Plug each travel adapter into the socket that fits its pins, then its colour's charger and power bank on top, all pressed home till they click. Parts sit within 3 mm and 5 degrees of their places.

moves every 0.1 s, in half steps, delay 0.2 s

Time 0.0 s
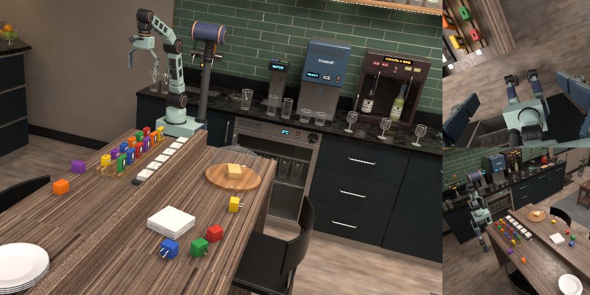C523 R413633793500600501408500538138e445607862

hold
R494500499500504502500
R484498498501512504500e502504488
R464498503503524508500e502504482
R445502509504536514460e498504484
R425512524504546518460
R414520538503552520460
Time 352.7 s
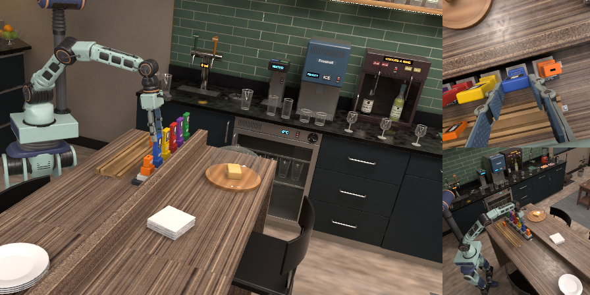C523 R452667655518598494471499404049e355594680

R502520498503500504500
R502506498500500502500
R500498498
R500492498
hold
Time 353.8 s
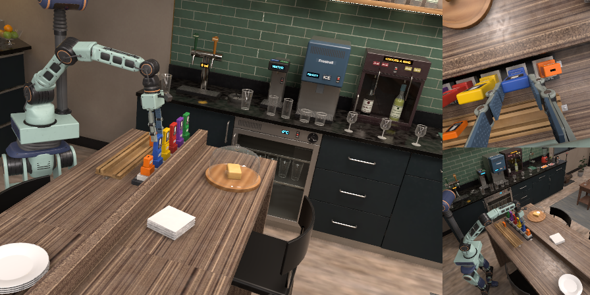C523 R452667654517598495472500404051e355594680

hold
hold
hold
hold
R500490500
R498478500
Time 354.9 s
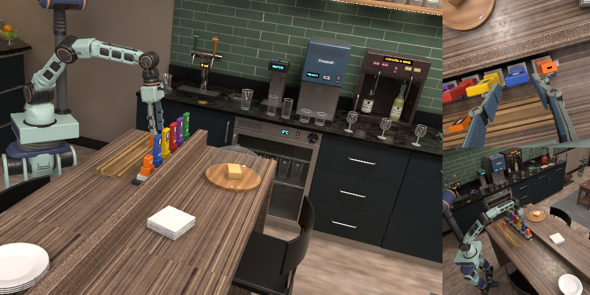C523 R451658655517598495471500404062e354592682

R484500593499500494500
R484514603497500492500
R484520603497500494500
R484526603499500494500
R483532601501500494500
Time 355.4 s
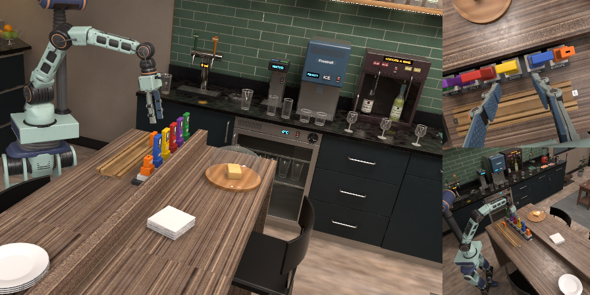C523 R447654679523597492471499404062e343578695

R481536601499500494500e478482533
R483540597499500494500
R484546593499500494500
R485552587499500494500
R490558572
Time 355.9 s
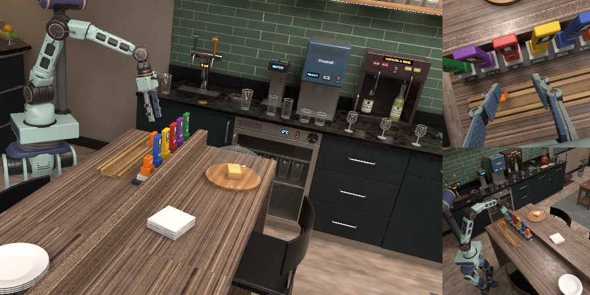C523 R442664707529595491471500404062e337573705

R491558556499498496500
R495548535
R497532521502500498500
R499518508
hold
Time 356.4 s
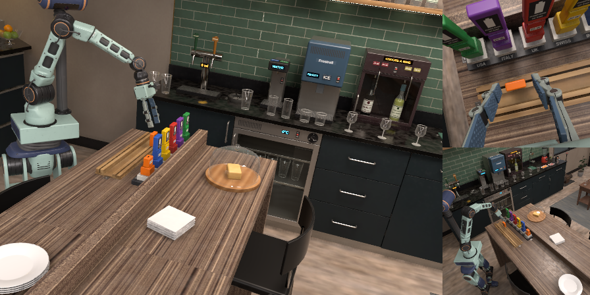C523 R440677722532594490471499404062e339573709

hold
hold
R498510500
R498520500
R498532500
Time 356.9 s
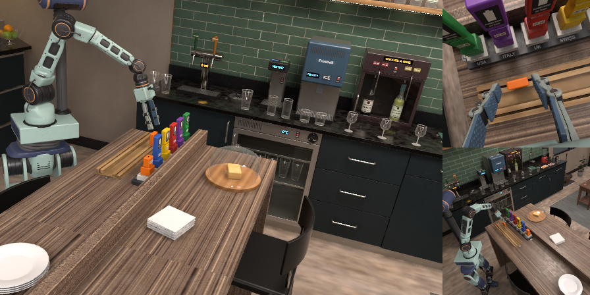C523 R439680723533594490471500404062e340574709

R500538502
R502538502
R500536500
R500526500
R500516500
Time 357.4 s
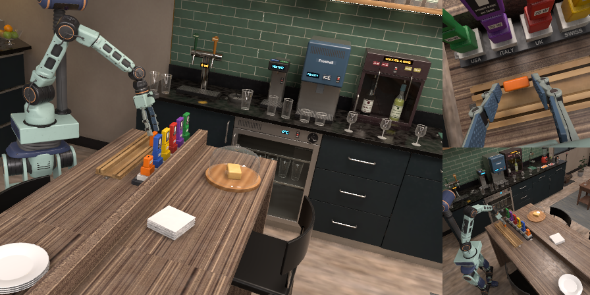C523 R439689723533594490471500404062e344576709

hold
hold
hold
R500500500500500500460
R500500500500500500460
R500500500500500500460
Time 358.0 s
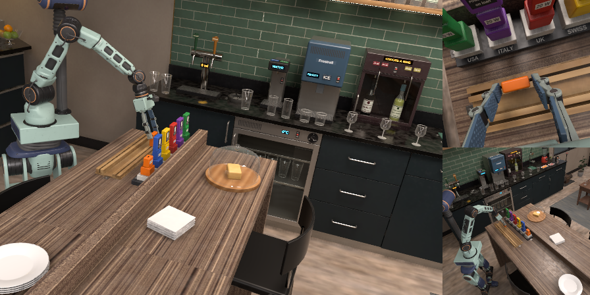C523 R439692723533594490471500404062e346577709

R500500500500500500460
R500500500500500500490
R500500500500500500490
R500500500500500500490
hold
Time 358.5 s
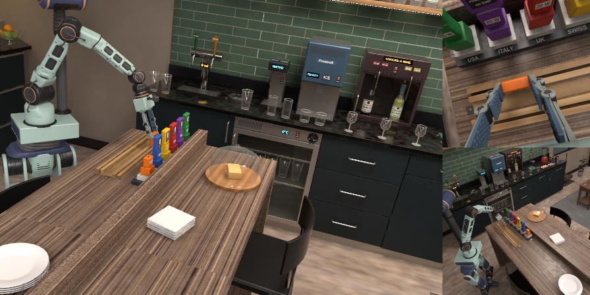C523 R439692723533594490471500404049e346577709

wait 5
R500492498
R500482498
R499462494
R500446488
R500430472
R502422455
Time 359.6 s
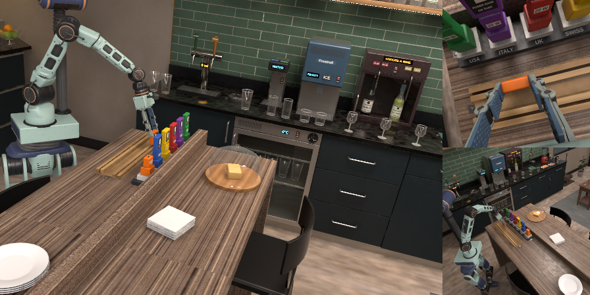C523 R439686722533594490471500404049e342575709

R504420441
R505426431498500500500
R503430421
R505436417
R505442415
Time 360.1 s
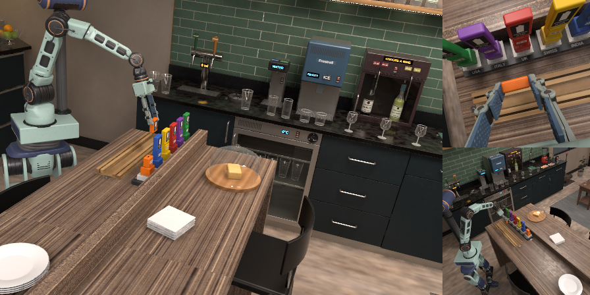C523 R440668710533594490471500404049e334572707

R506444410e492504471
R506448408
R506452406
R505456404
R507460400
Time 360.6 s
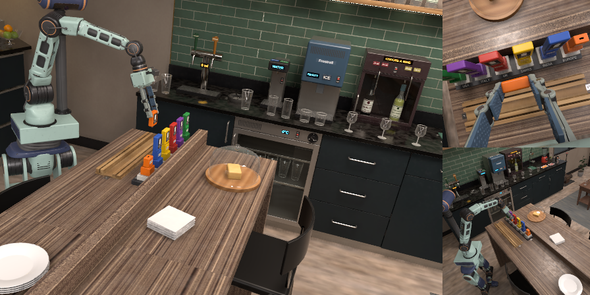C523 R442651686533594490471500404049e332572701

R506468398
R507478400
R507490400500500498500
R506504398
R506528408
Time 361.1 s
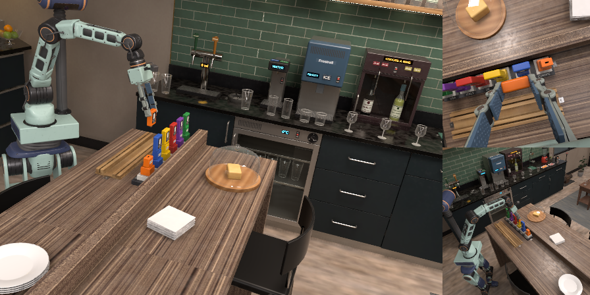C523 R443642659533594491471500404049e336577690

R506548427
R505562447
R501568466
R500554484
R501534494
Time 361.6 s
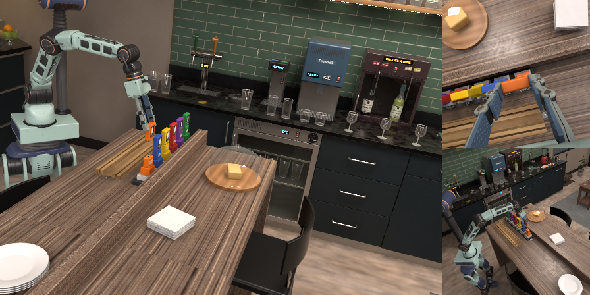C523 R445653635533594491471501404049e341587677

R500520498
R498514500
hold
hold
hold
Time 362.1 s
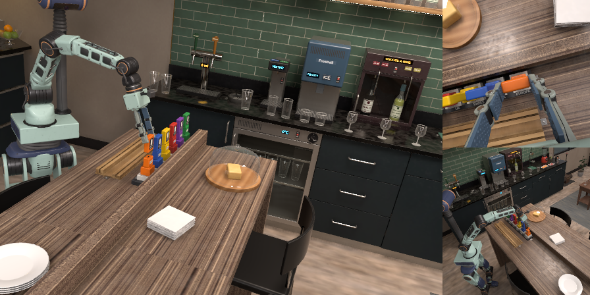C523 R445661634533594490471500404049e341587676

hold
R502506502
R504510501
R502512500
R500512500
R498510500
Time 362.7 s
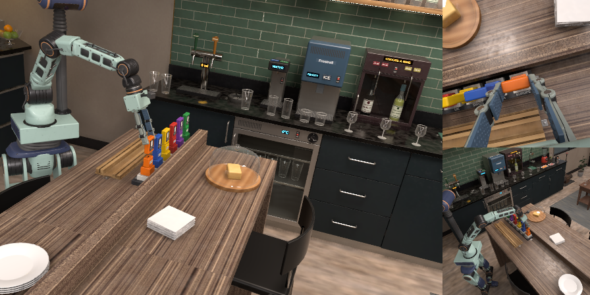C523 R445662634533594490471500404049e341588676

R500508500
R500506500
R500506500
R500508500
R500508500
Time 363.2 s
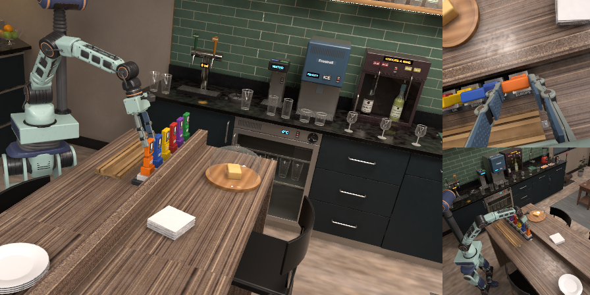C523 R445665634533594490471500404049e341588676

Re497502492
hold
R500500500
hold
hold
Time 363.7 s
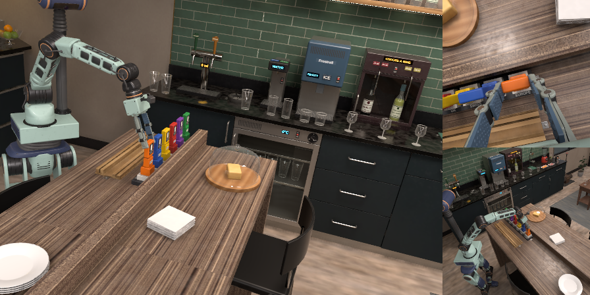C523 R445666634533594490471500404049e341588674

R500504500
R500508500
R500516500
R502524500
R502532500500500502500
R504538499503500504500
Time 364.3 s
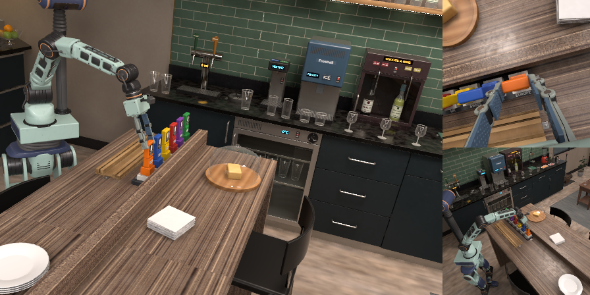C523 R445667634534594490471500404049e341589674

R504544499
R504548499
hold
hold
R504542499
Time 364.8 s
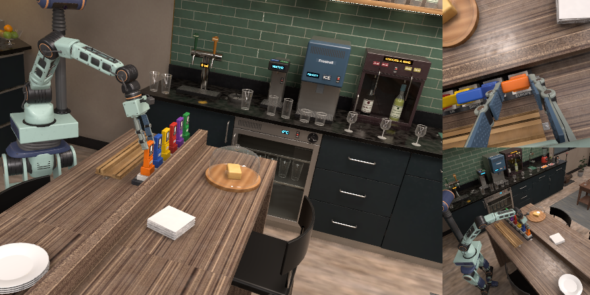C523 R445668634535593490471500404049e341589674

R504534499
R502520500
R502506500501500504500
R500498500
R500492500
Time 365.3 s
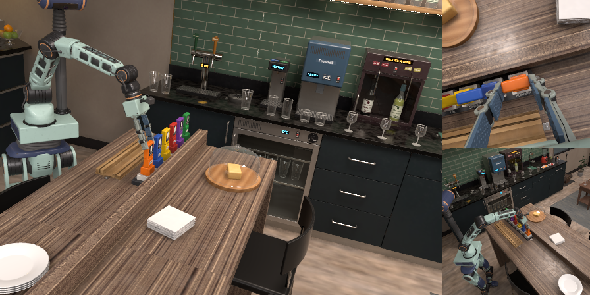C523 R445668634534593490471501404049e341588675

R500490500
R498490502500500500500
hold
hold
R498492500500500500513
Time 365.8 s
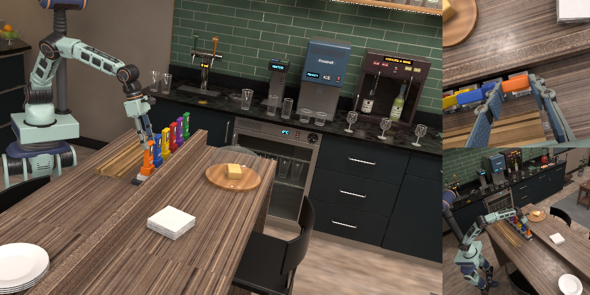C523 R446668634533594490471501404049e341589675

hold
hold
R500504500
hold
hold
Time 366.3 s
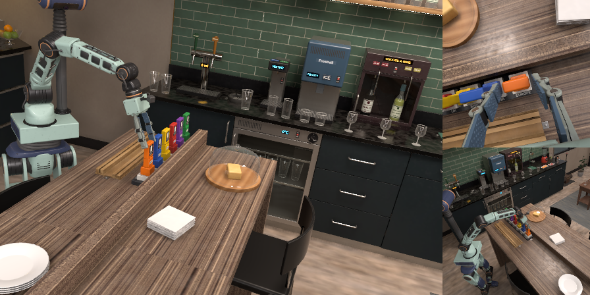C523 R445666634534594490471500404062e341588675

R498492500
R498480500
R494462503
R489448506500500500518
R478438513
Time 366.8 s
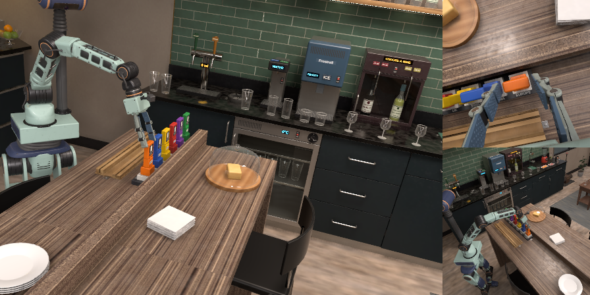C523 R445664634534594490471500404062e341588675

R467434523
R450442535
R437454543
R428470548
R424484551
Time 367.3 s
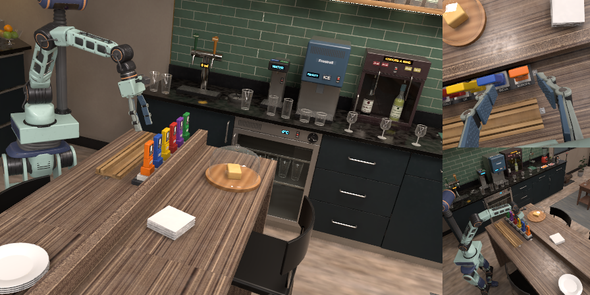C523 R436647640534593490471500404080e330577685

R430498548
R439510541
R457516528
R474514518
R489508506
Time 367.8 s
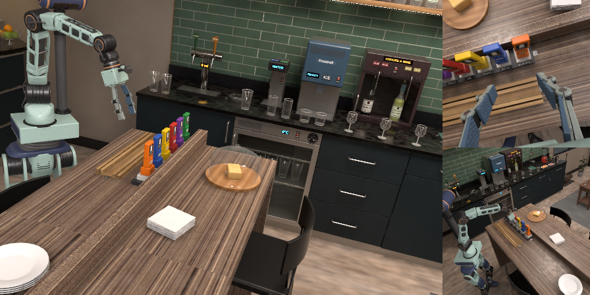C523 R419644651535593490471500404080e317569700

hold
R500502500500500502500
R500500500
hold
hold
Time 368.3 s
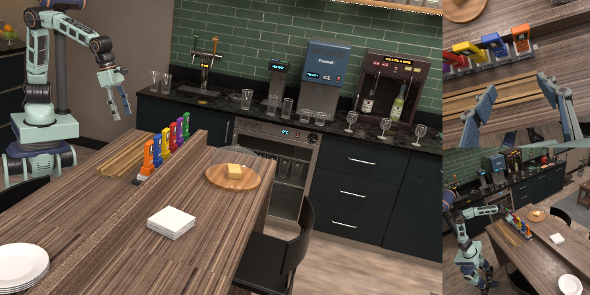C523 R415646654534594490471500404080e316568704

hold
hold
hold
hold
hold
